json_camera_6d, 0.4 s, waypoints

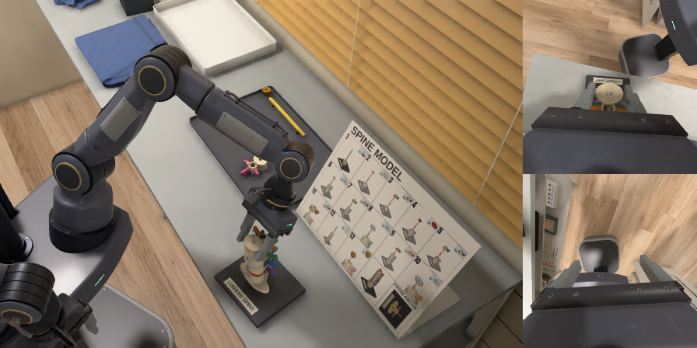R -337 315 968, 0 65 76, -53 65 -55, 110. L -21 154 1192, -39 80 46, -62 -59 51, 53. Base. Camera 1981, -1 -65 -76
{"right": {"position": [-0.337, 0.315, 0.968], "rotation": [0.847, 0.402, -0.347, -0.532, 0.646, -0.547], "gripper": 0.110}, "left": {"position": [-0.021, 0.154, 1.192], "rotation": [-0.677, 0.088, -0.731, -0.624, -0.594, 0.507], "gripper": 0.053}, "base": [0.000, 0.000, 0.000]}

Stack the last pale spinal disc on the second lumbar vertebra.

{"right": {"position": [-0.336, 0.315, 0.968], "rotation": [0.847, 0.402, -0.348, -0.532, 0.646, -0.547], "gripper": 0.110}, "left": {"position": [-0.021, 0.152, 1.191], "rotation": [-0.673, 0.094, -0.733, -0.630, -0.592, 0.503], "gripper": 0.062}, "base": [0.000, 0.000, 0.000]}
